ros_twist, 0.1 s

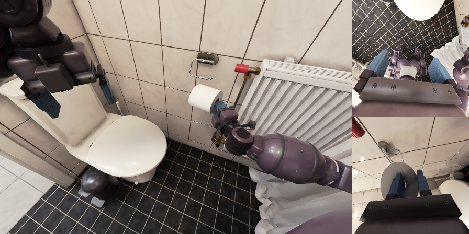R 669 -346 305, 96 -25 -11, -11 0 -99, 31. L 636 67 505, 0 0 -100, 0 -100 0, 94. Camera 361 -30 691, 63 -26 -73, -38 -92 0

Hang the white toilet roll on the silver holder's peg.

right_twist: {linear: {x: -0.002, y: -0.150, z: 0.006}, angular: {x: -0.04, y: -0.19, z: -0.92}}
right_gripper: {position: 0.000}
left_twist: {linear: {x: 0.000, y: 0.000, z: 0.000}, angular: {x: 0.00, y: 0.00, z: 0.00}}
left_gripper: {position: 0.094}
